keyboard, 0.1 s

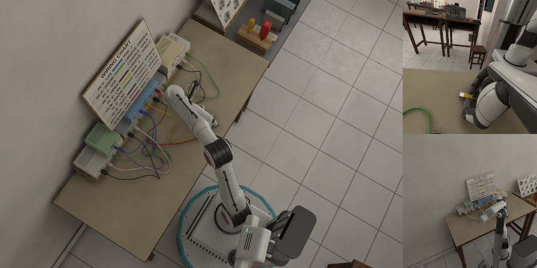R 158 1976 779, 34 90 28, 64 0 -77, 1, tips 25 50 154, 26 80 157, 10 63 89, -14 59 80, -31 59 73. Base. Camera 1973, 5 94 33, 100 -6 0

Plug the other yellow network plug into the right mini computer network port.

> r11 w3 q1 x1 thumb 0 -2 1 index 0 1 1 ring 0 1 0 little -1 0 -1
